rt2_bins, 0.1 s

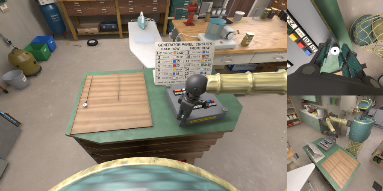R 511 -222 971, 0 0 -100, -80 61 0, 33. Base. Head -1 48. Camera 129 -2 1565, 67 -1 -74, -2 -100 0

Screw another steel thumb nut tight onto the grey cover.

0 128 128 129 128 128 105 228 128 128 128 128 128
